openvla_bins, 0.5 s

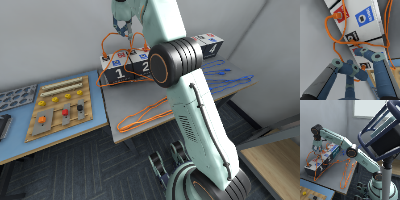R -113 -332 504, -5 27 96, -56 79 -25, 31, tips 0 29 102, 18 10 147, -18 10 146. Base. Camera 448, 0 -59 -81

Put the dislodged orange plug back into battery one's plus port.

126 135 139 128 125 118 55 128 128 128 128 128 128 128 128 128 128 128 128
